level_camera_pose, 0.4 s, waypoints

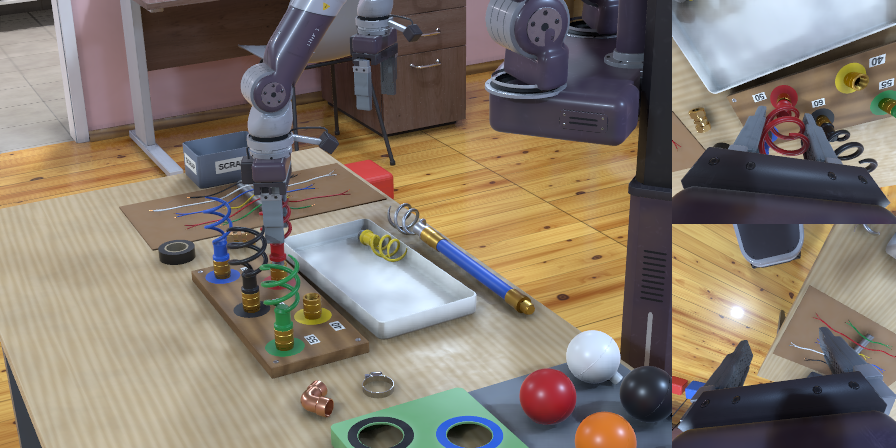R 51 625 2048, 0 100 0, -47 0 -88, 94. L -121 691 1590, 0 100 0, -5 0 -100, 49. Camera 803, -2 40 92, 100 4 0
R513656762500600500453500412094 L470673647500600500495500400049

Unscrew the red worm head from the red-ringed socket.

L470672647500600500580500441042
